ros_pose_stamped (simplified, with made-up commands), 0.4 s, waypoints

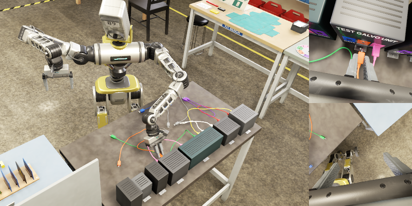R 320 -338 337, 0 0 -100, 0 -100 0, 110. L 605 145 60, 44 24 -87, 48 -88 0, 15. Base. Camera 1575 -195 1289, -73 21 -65, 22 97 8
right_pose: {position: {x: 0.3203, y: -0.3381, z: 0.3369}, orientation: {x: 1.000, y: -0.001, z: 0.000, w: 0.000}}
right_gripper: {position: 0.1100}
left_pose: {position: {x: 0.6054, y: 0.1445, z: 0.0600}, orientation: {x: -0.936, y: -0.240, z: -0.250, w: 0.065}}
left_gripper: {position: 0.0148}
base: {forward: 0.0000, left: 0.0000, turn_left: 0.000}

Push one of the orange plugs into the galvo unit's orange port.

right_pose: {position: {x: 0.3204, y: -0.3380, z: 0.3368}, orientation: {x: 1.000, y: -0.001, z: 0.000, w: 0.000}}
left_pose: {position: {x: 0.6254, y: 0.1563, z: 0.0602}, orientation: {x: -0.935, y: -0.244, z: -0.250, w: 0.061}}
left_gripper: {position: 0.0000}
base: {forward: -0.0001, left: 0.0000, turn_left: 0.000}
